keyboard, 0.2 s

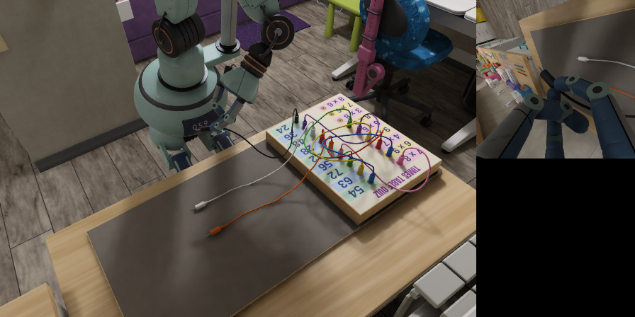R -96 576 665, -61 68 -40, 79 53 -32, 14, tips 0 29 102, 8 2 144, -8 2 144. Base. Camera 780, -5 72 69, 100 7 0

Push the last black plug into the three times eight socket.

> d35 r8 w19 k7 e8 l5 x14
